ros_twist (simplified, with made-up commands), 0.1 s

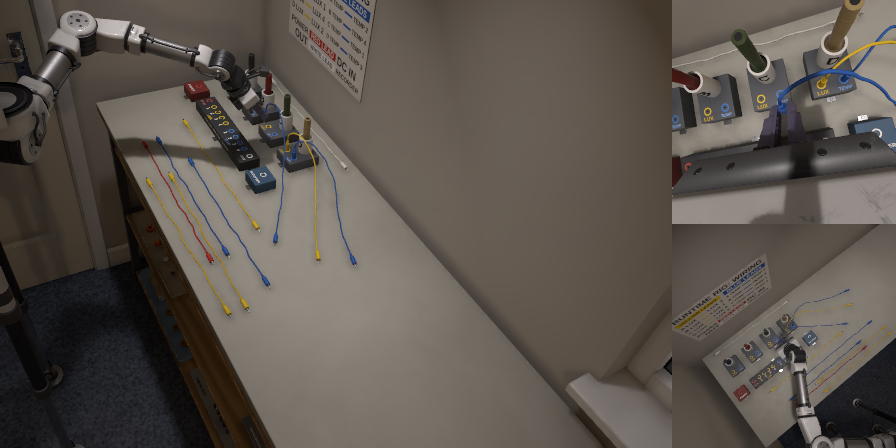R 907 112 977, 55 -1 -83, -1 -100 0, 10. Base. Camera 228 -1294 2047, 42 59 -69, 86 -49 10

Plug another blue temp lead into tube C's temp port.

twist: {linear: {x: 0.102, y: 0.027, z: -0.078}, angular: {x: 0.00, y: -0.31, z: 0.32}}
gripper: {position: 0.000}
cmd_vel: {linear: {x: 0.000, y: 0.000}, angular: {z: 0.00}}
